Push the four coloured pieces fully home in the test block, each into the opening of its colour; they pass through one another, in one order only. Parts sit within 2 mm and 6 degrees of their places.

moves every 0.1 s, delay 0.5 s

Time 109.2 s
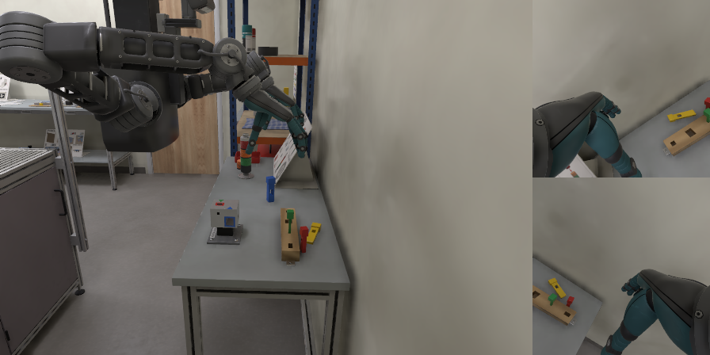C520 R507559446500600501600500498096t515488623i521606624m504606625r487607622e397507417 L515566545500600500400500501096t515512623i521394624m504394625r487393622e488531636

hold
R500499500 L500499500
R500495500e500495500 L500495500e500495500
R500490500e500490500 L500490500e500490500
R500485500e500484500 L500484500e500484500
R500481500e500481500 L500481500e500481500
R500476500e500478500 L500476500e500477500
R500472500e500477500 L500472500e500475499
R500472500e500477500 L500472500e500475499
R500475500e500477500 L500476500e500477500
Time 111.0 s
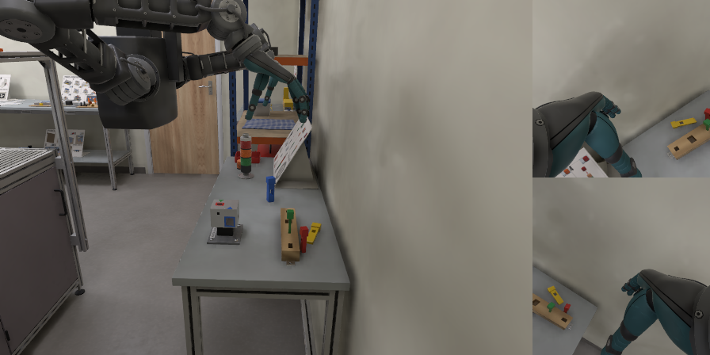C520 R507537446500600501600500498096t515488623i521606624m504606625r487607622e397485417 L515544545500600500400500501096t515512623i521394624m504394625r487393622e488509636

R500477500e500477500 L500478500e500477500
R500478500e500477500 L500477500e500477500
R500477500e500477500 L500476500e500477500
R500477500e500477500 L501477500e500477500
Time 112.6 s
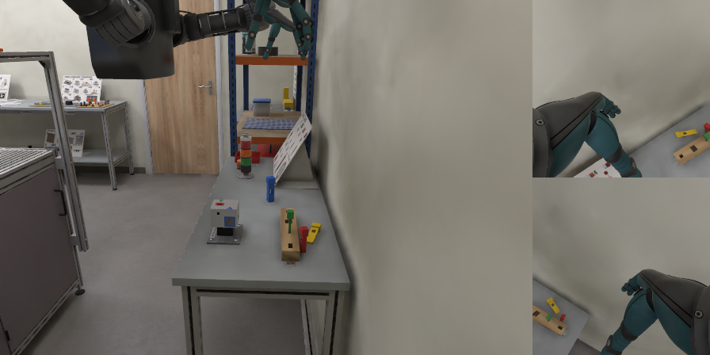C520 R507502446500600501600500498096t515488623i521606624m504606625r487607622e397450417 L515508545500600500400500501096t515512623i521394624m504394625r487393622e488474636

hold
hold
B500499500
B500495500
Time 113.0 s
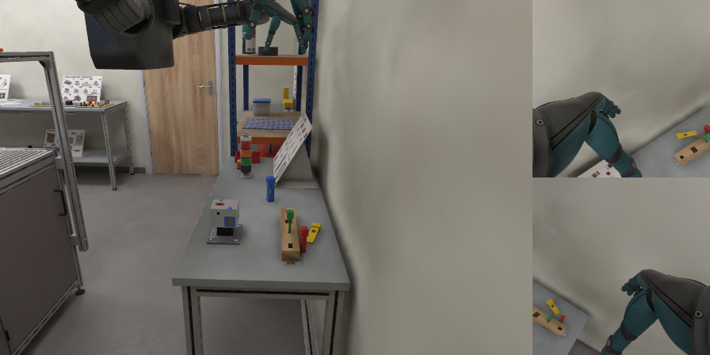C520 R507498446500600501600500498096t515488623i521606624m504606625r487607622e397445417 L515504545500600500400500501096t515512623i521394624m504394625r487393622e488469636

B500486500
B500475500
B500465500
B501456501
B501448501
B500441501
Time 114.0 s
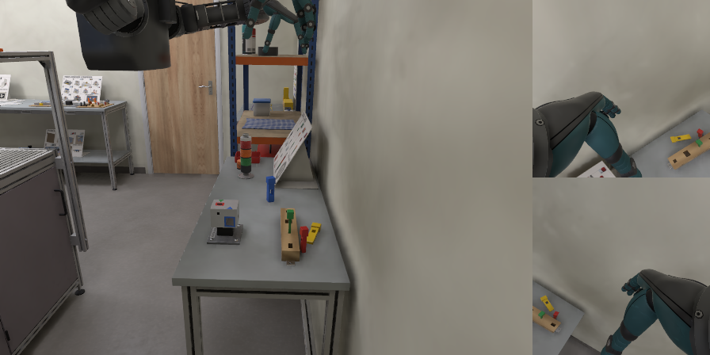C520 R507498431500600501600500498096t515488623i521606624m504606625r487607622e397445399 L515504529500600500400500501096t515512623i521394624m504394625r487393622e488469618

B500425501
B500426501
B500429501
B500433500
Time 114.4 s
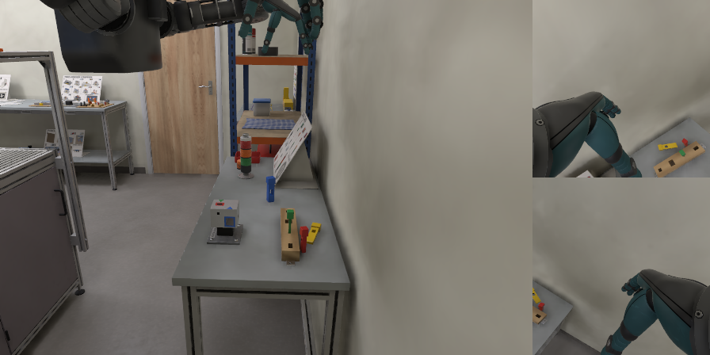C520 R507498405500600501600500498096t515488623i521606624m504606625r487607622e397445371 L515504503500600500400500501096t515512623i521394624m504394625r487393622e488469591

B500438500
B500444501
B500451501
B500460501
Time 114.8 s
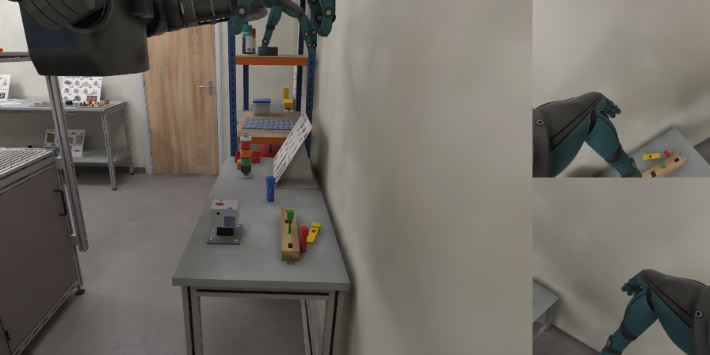C520 R507498375500600501600500499096t515488623i521606624m504606625r487607622e396445342 L514504473500600500400500501096t515512623i521394624m504394625r487393622e487469561

B500470500
B500480500
R500500501 B500490500
hold
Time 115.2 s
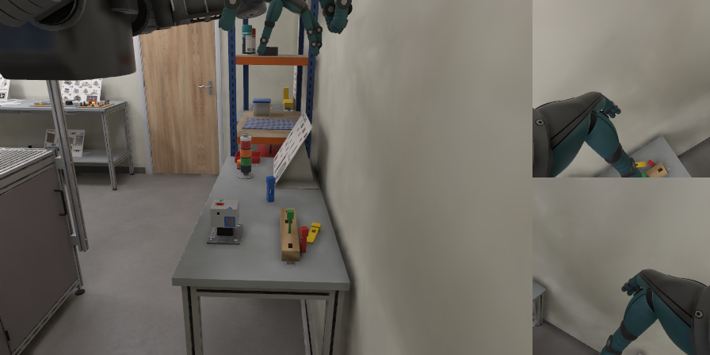C520 R506498351500600501600500499096t515488623i521606624m504606625r487607622e396445318 L514504449500600500400500501096t515512623i521394624m504394625r487393622e486469538

hold
hold
hold
hold
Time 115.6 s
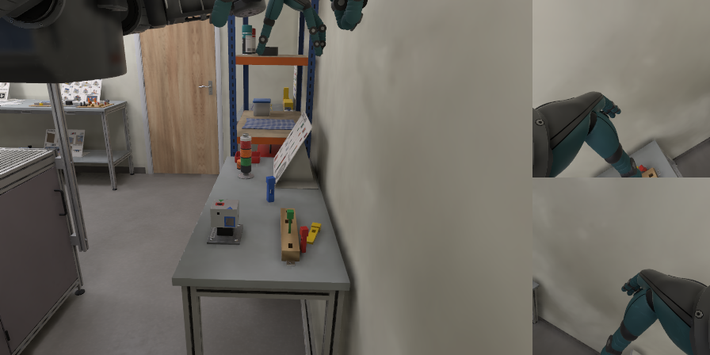C520 R506498339500600501600500499096t515488623i521606624m504606625r487607622e396445309 L514504438500600500400500501096t515512623i521394624m504394625r487393622e486469529

Lm500503500
Li498500500m500520498r500513501
Li496500500m500547483r500540494
Li495500500m502556459r502561468
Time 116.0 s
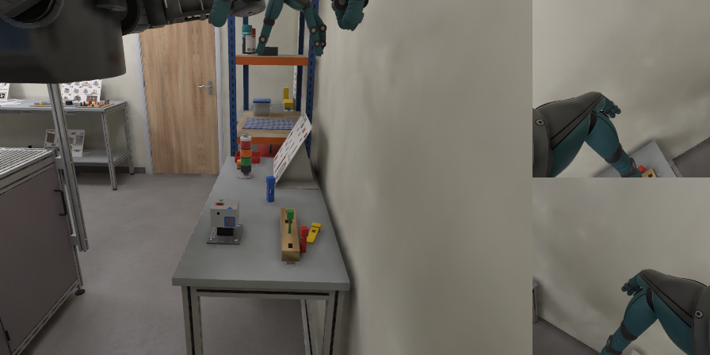C520 R506498340500600501600500499096t515488623i521606624m504606625r487607622e396445309 L514504438500600500400500500096t515512623i521394624m504394625r487393622e486469529

Lm502540454r503552451
Li498500500m502516467r503525452
hold
Lm500501495r500499491
Lt500498501i500502501r500500498
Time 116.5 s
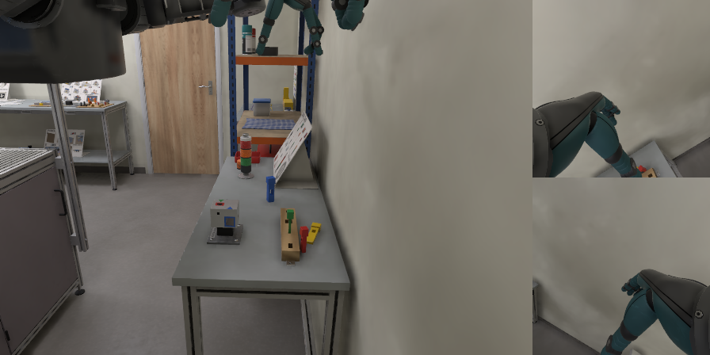C520 R506498340500600501600500499096t515488623i521606624m504606625r487607622e396445309 L514504438500600500400500500080t515512623i517394624m504440608r487434614e486469529

L500504505502499500500t500488501i500511501m500500499
L500511513504497501500
L499521525506496501500t500487501i500514501
L499530535507495501500i499513500
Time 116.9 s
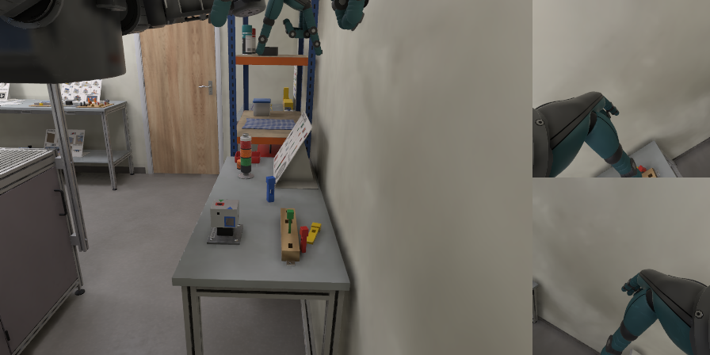C520 R506498340500600501600500499096t515488623i521606624m504606625r487607622e396445309 L514504438500600500400500500072t515512623i516395624m506456575r490459567e486469529

L499536543507496501500t500495498i500513500
L499539545506496501500t500491500i500510500e487513535
L499539546505496501500t500489500i500505500
L499539547505496501500t500493500i500507499r500500499
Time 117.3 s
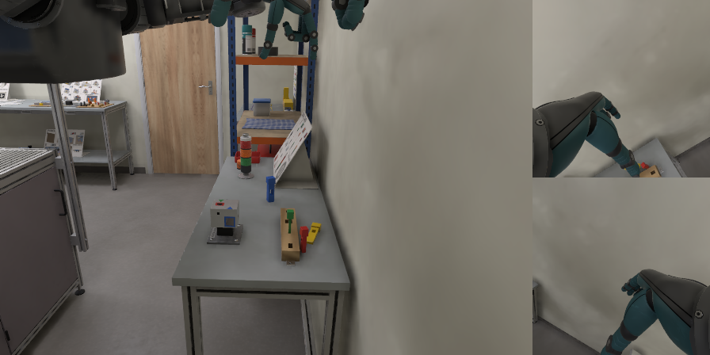C520 R506498340500600501600500499096t515488623i521606624m504606625r487607622e396445309 L514507441499600503400499498055t515501626i516405625m506456574r490460567e486470530

L499538546505497501500t500501500i500501500
L499539546505497501500t500498500
L499539546504497501500t500485498i501513498m500500498r500500499
L499539547504497501500t500499500i500499500m500500499e474512532
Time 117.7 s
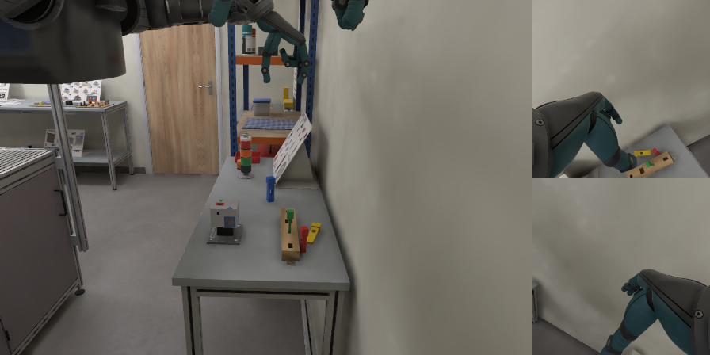C520 R506498340500600501600500499096t515488623i521606624m504606625r487607622e396445309 L513521458498599512400499492039t515492625i515420625m506456574r490460567e482475541

L499539547504497500500t500501500m500500501r500500501e474510527
L499538546505497500500t500506501r500500501e474510526
L498539546504497501500t500501500m500500501e474510522
L499539546504497501500
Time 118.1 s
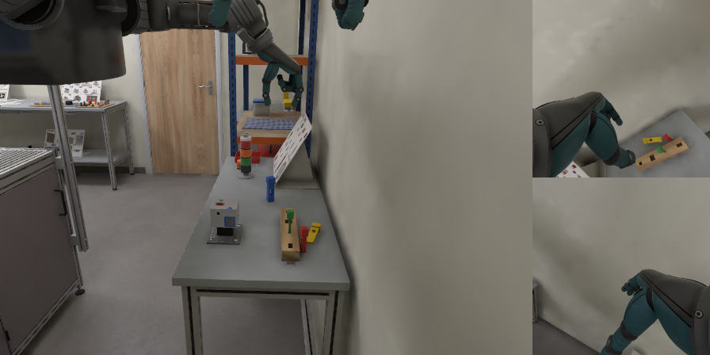C520 R506498339500600501600500499096t515488623i521606624m504606625r487607622e396445309 L512539480495598518401498487029t515485624i515425625m506456574r490460566e472483557

L499539546504497500500
L499539546505497500500
L499539546505497501500
L499539546504497501500
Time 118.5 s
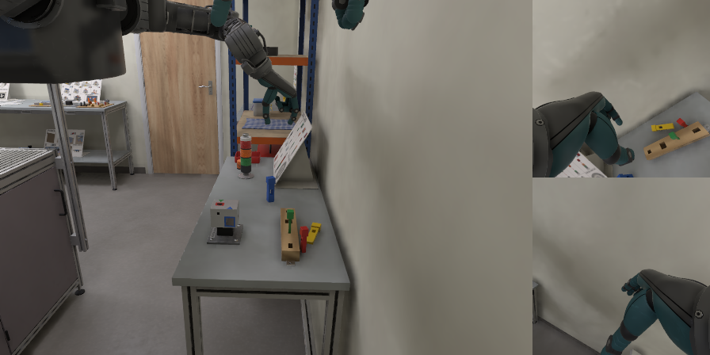C520 R506498340500600501600500499096t515488623i521606624m504606625r487607622e396445309 L511554498493597524402498483031t515485625i515422625m506456575r490460566e461487568

L499539546504497500500
L499539547504497500500e485503508
L500539546505497500500
L500539546505497500500
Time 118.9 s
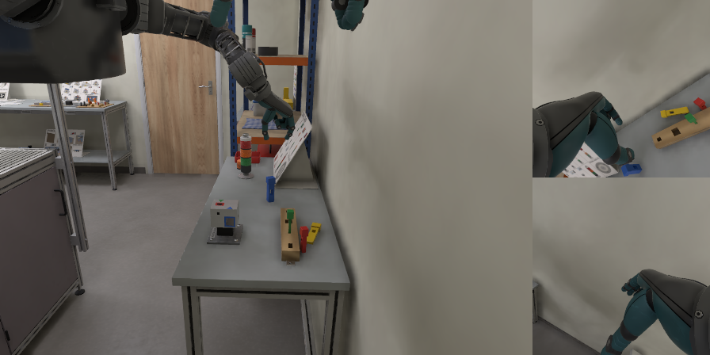C520 R506498340500600501600500499096t515488623i521606624m504606625r487607622e396445309 L510570517491595530402498478031t515485624i515422625m506456574r490460566e451491574

L498541545505497501500
L499540545505496501500
L499540543505496501500
L499539539506496500500
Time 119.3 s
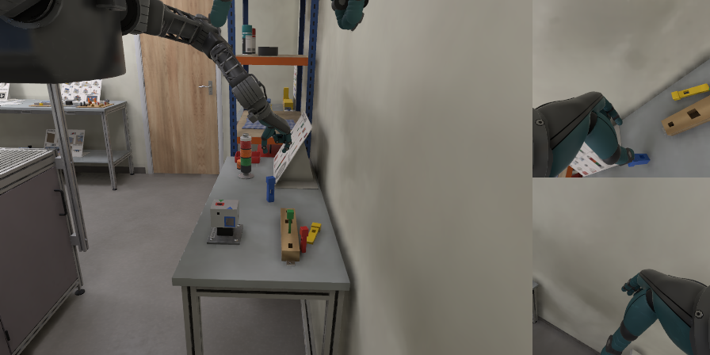C520 R506498340500600501600500499096t515488623i521606624m504606625r487607622e396445309 L509586536489593535403498474031t515485624i515422625m506456574r490460566e445493577

L499534531506496500500e510512492
L500526521505497500500e512510491
L501515511503498500500
L499507505502499500500
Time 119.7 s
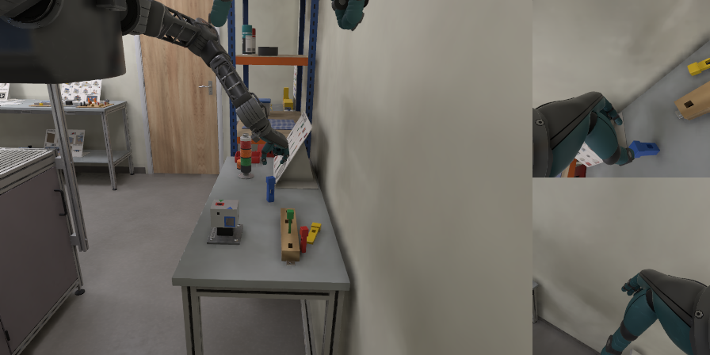C520 R506498340500600501600500499096t515488623i521606624m504606625r487607622e396445309 L508602555485590541405499469031t515485624i515422625m506456574r490460566e443498577

hold
L500500500
hold
L500502500t500497500i500502500
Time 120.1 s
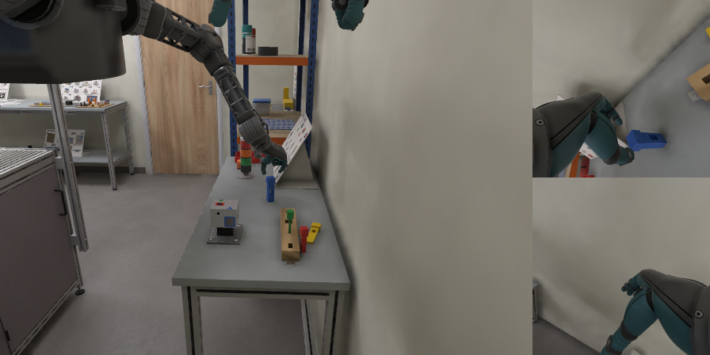C520 R506498340500600501600500499096t515488623i521606624m504606625r487607622e396445309 L508612564483587546406500465031t515485624i515422625m506456574r490460566e447501575

L499508502t500493499i500506499m500500499r500500499
L498515504t500495500i500505500m501500500r500501500
L498517504500499500500i500502500m501500500r500501500
L498515503t500501500m500500501r500500501
L499509501t500497500i500503500m499500500r500499500
Lt499500500i499500500
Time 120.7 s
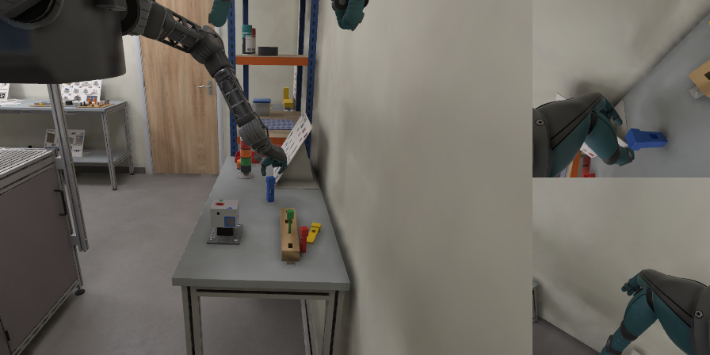C520 R506498340500600501600500499096t515488623i521606624m504606625r487607622e396445309 L508613565483587547406501465030t515484624i515422625m506456574r490460566e448503574

Lt500496500i500504500
Lt500499500i499500500
Lt500496500i500504500
Lt500496500i500504500
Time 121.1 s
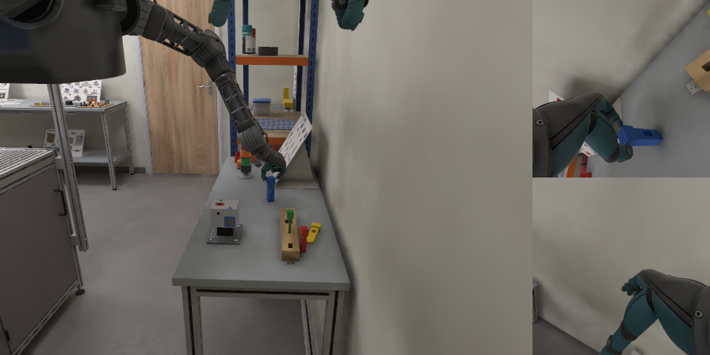C520 R506498340500600501600500499096t515488623i521606624m504606625r487607622e396445309 L507620566482587547407500464023t515480624i515426625m507456574r490460566e449506572

Lt500496500
Lt500496500i500505500
Lt500500499i500501500
Lt501494499i501507499m500500499r500500499
Lt501488497i502512497m500500497r500500497
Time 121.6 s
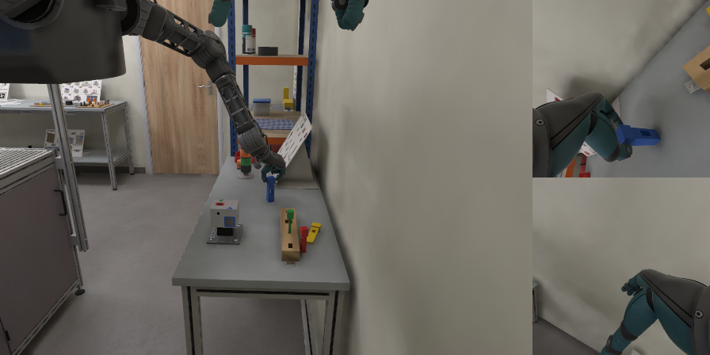C520 R506498340500600501600500499096t515488623i521606624m504606625r487607622e396445309 L507620566483587547407501464018t515476624i515429625m506457574r490459566e449506572

Lt501485496i502515495
Li502514496m500500497r500500497
Lt501484496i502515496m500500497r500500497
Lm500500497
Li501515496m500500497r500500497
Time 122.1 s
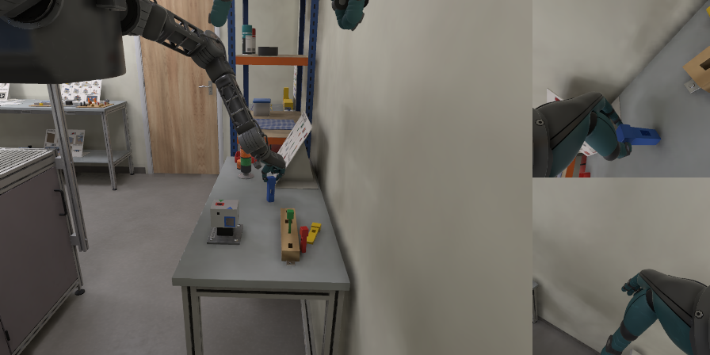C520 R506498340500600501600500499096t515488623i521606624m504606625r487607622e396445309 L507620566483587547407501464015t515474624i515432626m506457574r490459566e449506572

Lt501485496m500500497r500500497
L500496500501502501500
L501491499503504502500m500500497r500499497
L501488496506507503500
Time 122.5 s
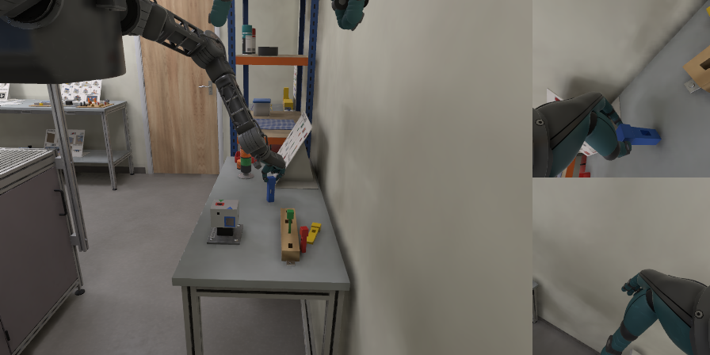C520 R506498340500600501600500499096t515488623i521606624m504606625r487607622e396445309 L507620566483587547407501464013t515473624i516433625m506456569r490459561e449506572

L501490491509510504500
L500494485512513505500m500499498r499499499
L498496480513515506500
L497497476513515506500e509508491
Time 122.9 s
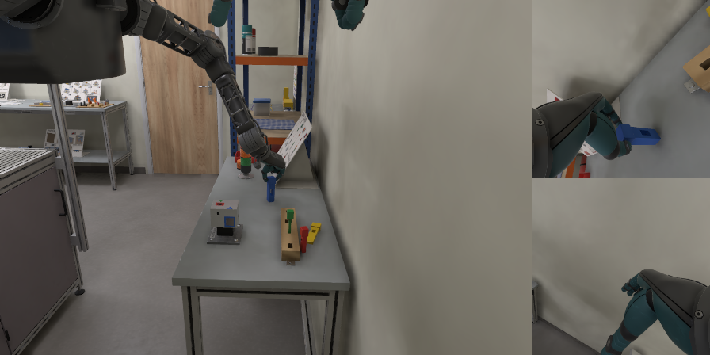C520 R506498339500600501600500499096t515488623i521606624m504606625r487607622e396445309 L507619566483586548406500465013t515472624i515433625m506456566r490459558e449505572

L496498474512515507500e509510490
L494500470512515508500e512511486
L494501468513515508500e516510483
L493502465513514508500
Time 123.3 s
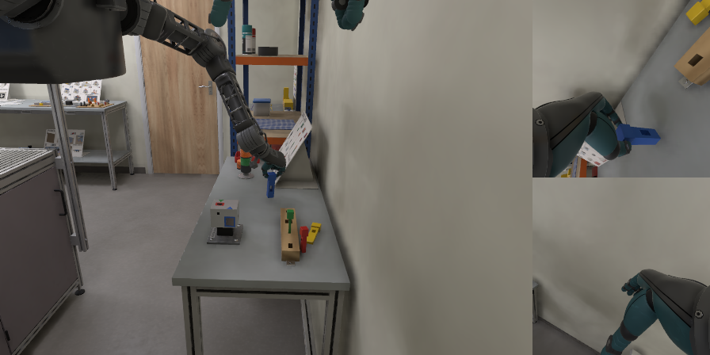C520 R506498340500600501600500499096t515488623i521606624m504606625r487607622e396445309 L507615562485578561402498479013t515472624i515433625m506456563r490458556e452506570

L493503463512514508500e512517481
L492503461512514509500e511518479
L491504460512514510500
L492504457512513510500
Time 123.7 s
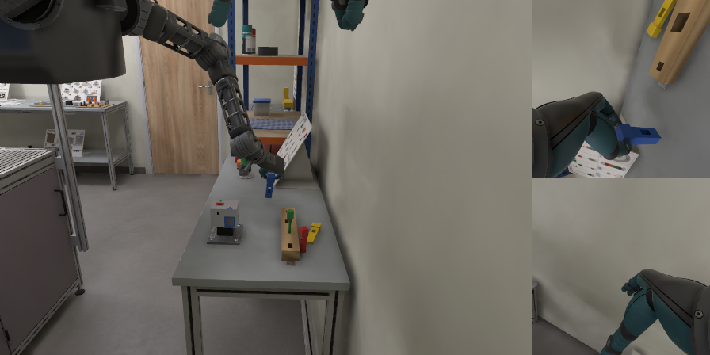C520 R506498340500600501600500499096t515488623i521606624m504606625r487607622e396445309 L506614552492565576401489499013t515472624i515433625m506455563r489457556e456510565

L492505457512513510500
L491507455512513511500
L491507455512513511500e517515461
L492507454512512511500e516514458
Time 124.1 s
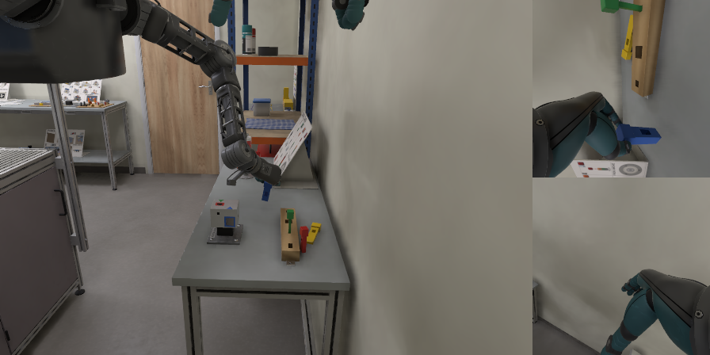C520 R506498340500600501600500499096t515488623i521606624m504606625r487607622e396445309 L503615538501551586404476516013t515472624i515433625m506455563r489457556e462517557

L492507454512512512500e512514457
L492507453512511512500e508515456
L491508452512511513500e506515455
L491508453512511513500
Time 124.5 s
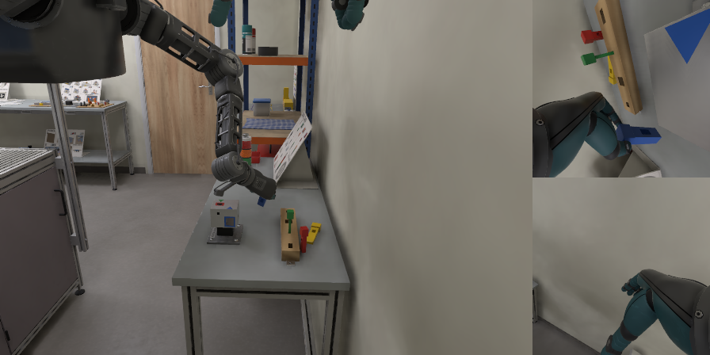C520 R506498340500600501600500499096t515488623i521606624m504606625r487607622e396445309 L501617520511537592413458527013t515472624i515433625m506455563r489457556e468523543

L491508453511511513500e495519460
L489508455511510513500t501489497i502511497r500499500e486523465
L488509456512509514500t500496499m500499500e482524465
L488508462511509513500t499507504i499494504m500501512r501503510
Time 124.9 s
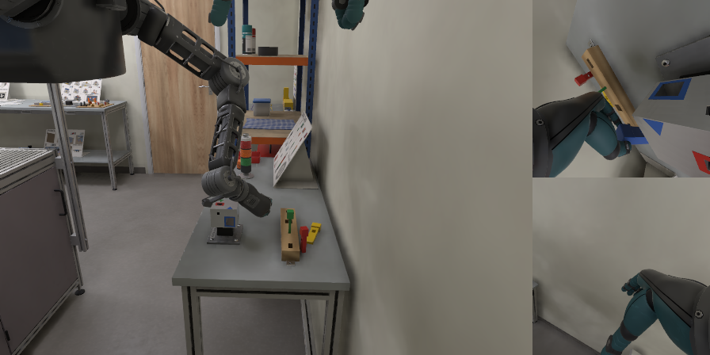C520 R506498340500600501600500499096t515488623i521606624m504606625r487607622e396445309 L498619501521524595426440532013t515472624i515433625m506455563r489457556e473529526

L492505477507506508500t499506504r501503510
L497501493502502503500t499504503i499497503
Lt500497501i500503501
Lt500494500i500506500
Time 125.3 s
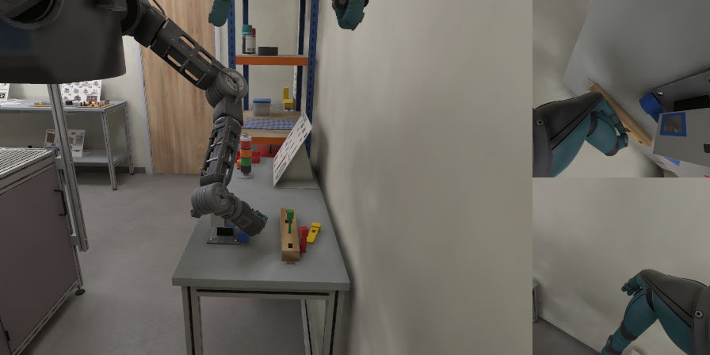C520 R506498340500600501600500499096t515488623i521606624m504606625r487607622e396445309 L495622483531514594444423530000t516459621i517446622m506456562r489457556e469538510

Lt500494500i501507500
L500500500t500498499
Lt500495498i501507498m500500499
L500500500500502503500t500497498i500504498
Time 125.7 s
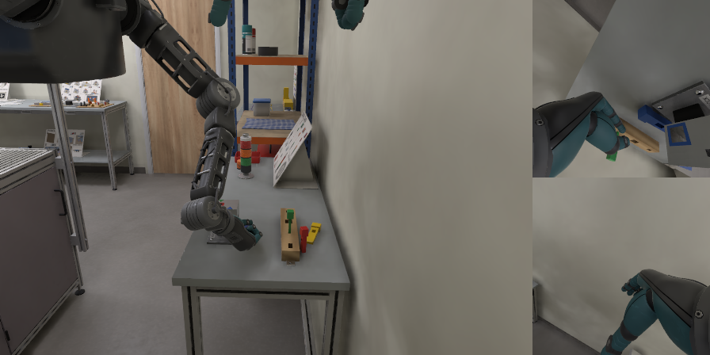C520 R506498340500600501600500499096t515488623i521606624m504606625r487607622e396445309 L493624475535510593454415526000t515464624i516441626m506457574r490460565e467540504

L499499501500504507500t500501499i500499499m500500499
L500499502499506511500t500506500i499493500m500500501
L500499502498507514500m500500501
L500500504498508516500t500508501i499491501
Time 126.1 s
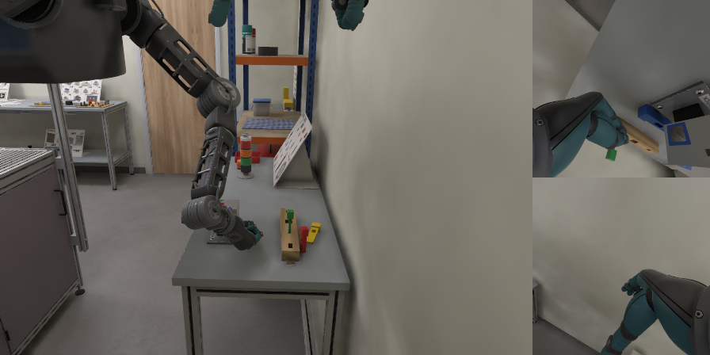C520 R506498340500600501600500499096t515488623i521606624m504606625r487607622e396445309 L493624475535510593454415527000t515460624i517447626m506457574r490460566e467540505

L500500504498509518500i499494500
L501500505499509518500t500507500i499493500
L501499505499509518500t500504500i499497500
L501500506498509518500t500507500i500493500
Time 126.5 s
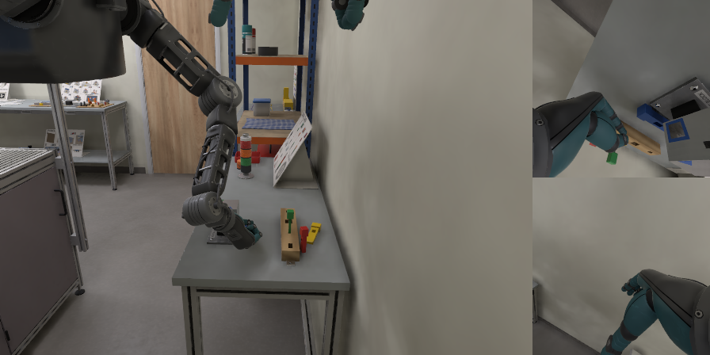C520 R506498340500600501600500499096t515488623i521606624m504606625r487607622e396445309 L493624475539514591463412529000t515461624i516446625m506457574r490460566e469538507

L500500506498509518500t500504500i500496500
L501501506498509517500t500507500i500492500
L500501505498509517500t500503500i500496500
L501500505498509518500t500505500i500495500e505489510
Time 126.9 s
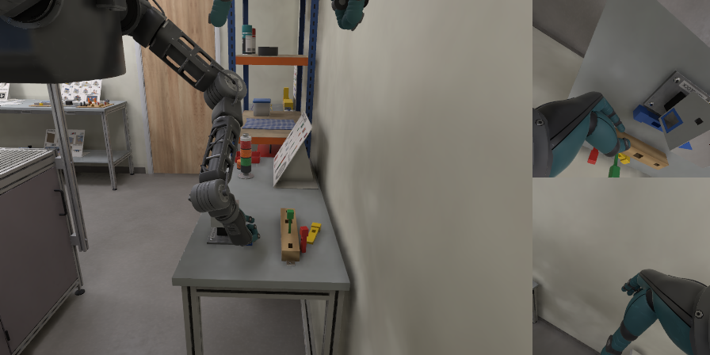C520 R506498340500600501600500499096t515488623i521606624m504606625r487607622e396445309 L493624476545526585488407535007t515469624i515438625m506456575r490460566e471534514

L500500505498509518500e505490508
L500500505498509518500
L499501505498509518500
L499501504498509518500
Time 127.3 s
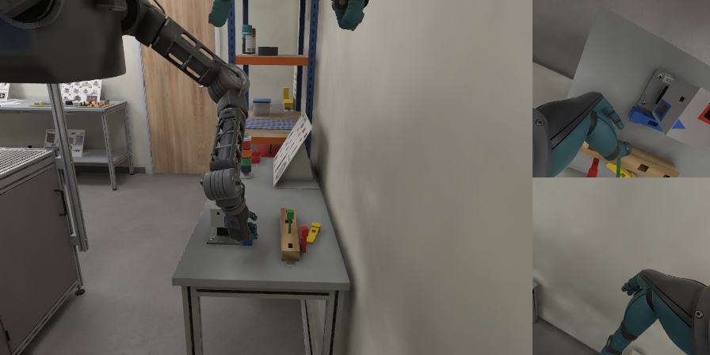C520 R506498340500600501600500499096t515488623i521606624m504606625r487607622e396445309 L493625478547542578519409538018t515476624i515430626m506456575r490460566e473530521

L499501503498509517500
L499501503498509517500
L499501504498509517500
L498501503498509518500
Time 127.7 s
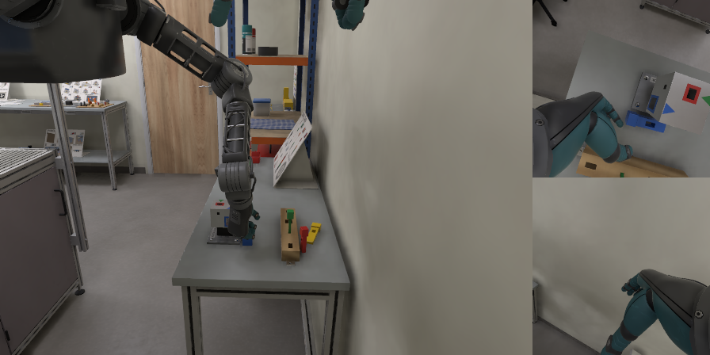C520 R506498340500600501600500499096t515488623i521606624m504606625r487607622e396445309 L493625480545554571542417537023t515480624i515427625m506456574r490460566e475527524

L498501502498509518500
L498501502498509518500
L498502502499509518500
L498502501498509517500
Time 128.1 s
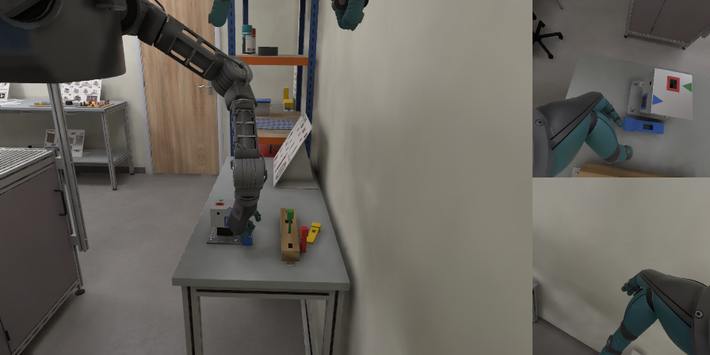C520 R506498340500600501600500499096t515488623i521606624m504606625r487607622e396445309 L492626481539567563565431532023t515480624i515426625m506456574r490460566e475526526

L498503501498509517500
L498503502498509517500
L499503501498509518500
L499503501498509517500
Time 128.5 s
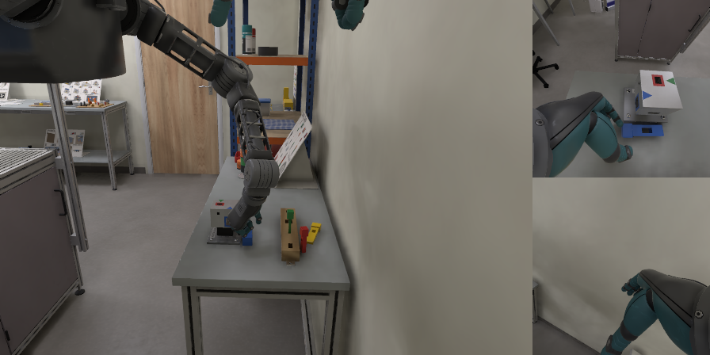C520 R506498340500600501600500499096t515488623i521606624m504606625r487607622e396445309 L491627482527579556585454524023t515480624i515426625m506456574r490460566e475527524

L500504501499508516500
L500504501499507513500
L500503500499505509500
hold
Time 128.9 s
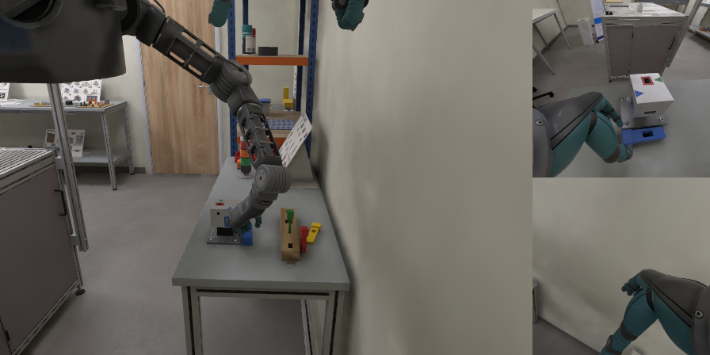C520 R506498340500600501600500499096t515488623i521606624m504606625r487607622e396445309 L490628482514585550596477514023t515480624i515426625m506456574r490460566e474529518

L501500501500501501500
hold
hold
hold
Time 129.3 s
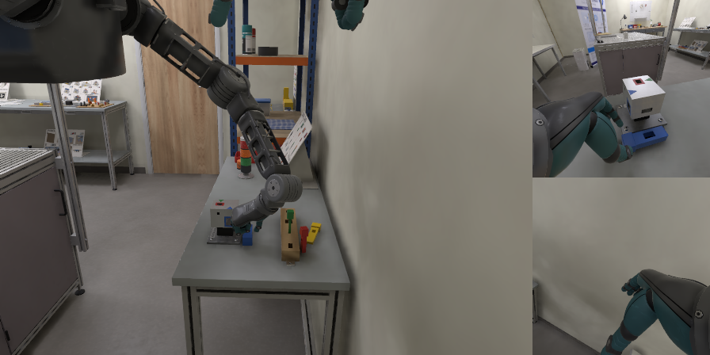C520 R506498340500600501600500499096t515488623i521606624m504606625r487607622e396445309 L489630482502588547600496505023t515480624i515426625m506456574r490460566e474532512

L500506500
L500512501
L499516502500500501500
L499516503
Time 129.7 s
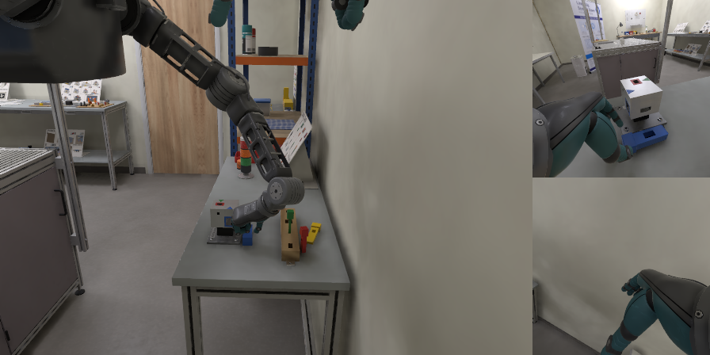C520 R506498340500600501600500499096t515488623i521606624m504606625r487607622e396445309 L489630483499588547600500502023t515480624i515426625m506456574r490460566e473532510

L500515503
L500513502
L500508501
hold
L500502501
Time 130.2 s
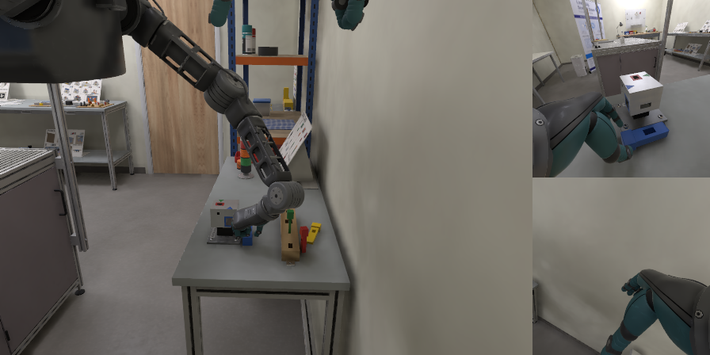C520 R506498340500600501600500499096t515488623i521606624m504606625r487607622e396445309 L489634483499588547600500502023t515480624i515426625m506456574r490460566e472534507

Lt500494500i499505500
hold
hold
Lt500496500i499506500
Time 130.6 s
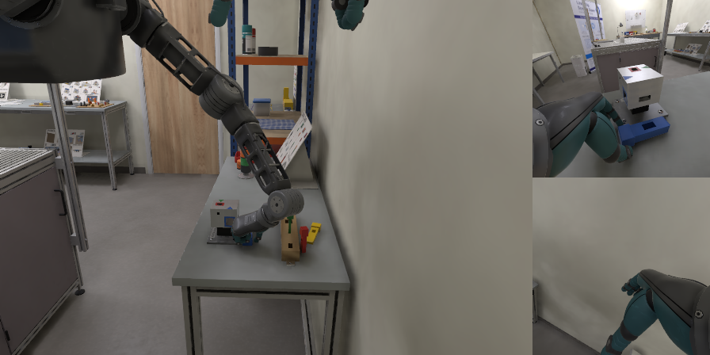C520 R506498340500600501600500499096t515488623i521606624m504606625r487607622e396445309 L489639484498588547600501502024t515480624i516426625m506456574r490460566e470537503

Lt500496500i500506500
Li500507499
Lt500496500i500508499
Lt500501500
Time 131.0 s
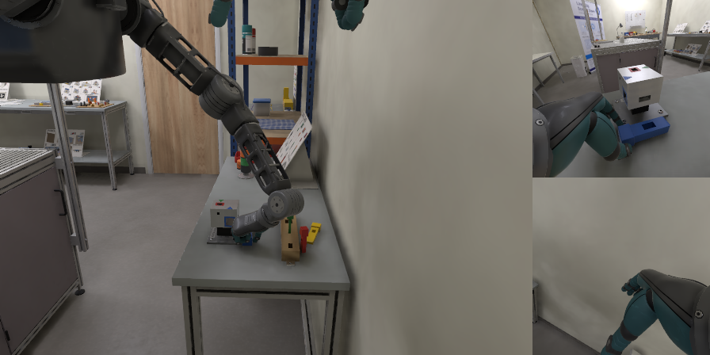C520 R506498340500600501600500499096t515488623i521606624m504606625r487607622e396445309 L489639484498588547600501502018t515475624i515427626m506457574r490460566e470537503

Lt500497499
Lt501491497i501513497m500500497r500500498
Lt502484495i502518495r500500497
Li502519495m500500497
Lt501486496i502518495m500500497r500500497
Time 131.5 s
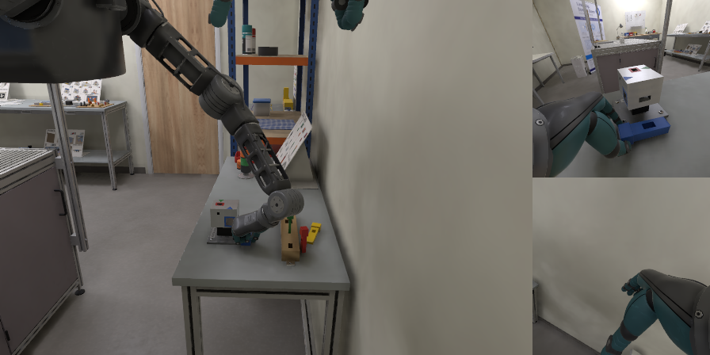C520 R506498340500600501600500499096t515488623i521606624m504606625r487607622e396445309 L488638484498588547600501502014t515472625i515429626m506457574r490460566e470537503

Lm500500497r500500497
Lm500500497
Lm500500497r500500497
hold
Lm500500497r500499497
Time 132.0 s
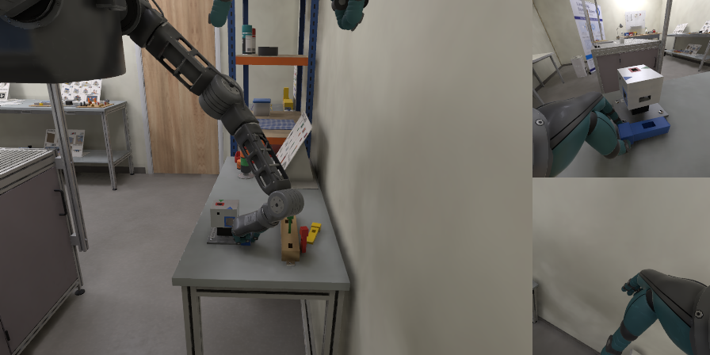C520 R506498340500600501600500499096t515488623i521606624m504606625r487607622e396445309 L488639484498588547600501502011t515470624i515430626m506457571r490460563e470537503

L502499500500500498500
L502494500499500496500m500500497e508491515
L502489500499500492500i502517496m500499498r500499499
L502487500498499487500t501491497i501512497m500499498
L500488497497499483500t501492498i501510498m500499499r500499499
